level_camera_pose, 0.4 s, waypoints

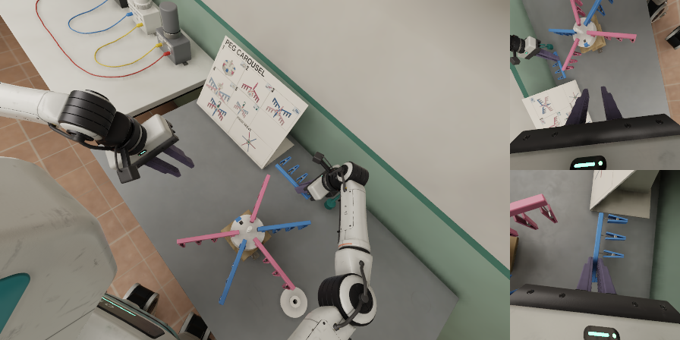R 277 772 372, -23 93 27, 76 -1 65, 11. L -102 553 305, 42 89 19, -77 46 -44, 30. Base. Camera 832, 13 86 49, 99 -14 0
R569693343477593527576499565011 L474638326542589519423546456030 B500500500

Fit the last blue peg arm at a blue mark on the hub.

R564658343472593523576506564000
